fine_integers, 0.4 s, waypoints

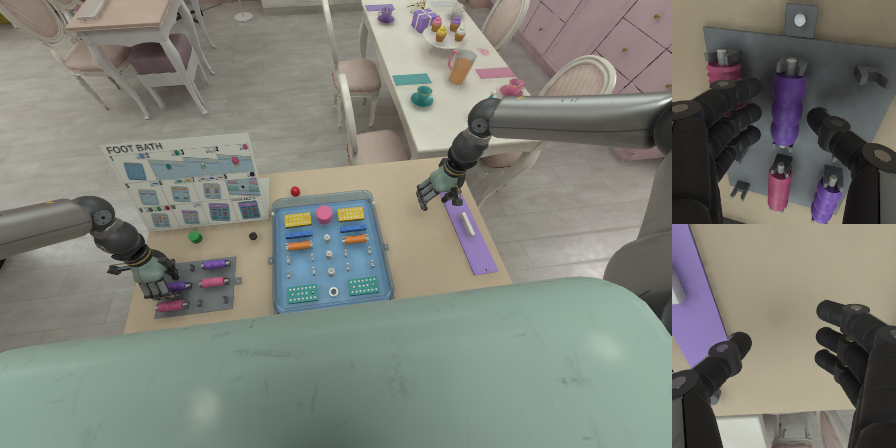R 513 -376 120, 0 0 -100, 0 100 0, 53, tips 0 -36 145, 23 34 147, 0 34 147, -23 34 147. L 361 463 41, -23 0 -97, 97 0 -23, 37, tips 0 28 145, 23 -26 147, 0 -26 147, -23 -27 147. Base. Camera 119 -7 781, 46 -6 -88, -12 -99 0
51270,-37567,11971,18,-31415,-75,5279,0,-3634,14515,2303,3396,14679,0,3415,14687,-2303,3364,14682,36083,46261,4109,-20982,-20988,2463,3698,0,2838,14504,2303,-2633,14711,0,-2630,14732,-2303,-2697,14682,0,0,0

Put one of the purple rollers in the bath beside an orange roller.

51248,-37569,11982,10,-31426,-79,5224,0,-3625,14508,2303,3362,14673,0,3382,14681,-2303,3331,14676,36082,46225,3085,-21011,-20983,2439,3513,0,2743,14504,2303,-2540,14710,0,-2562,14723,-2303,-2556,14680,-17,-5,-2
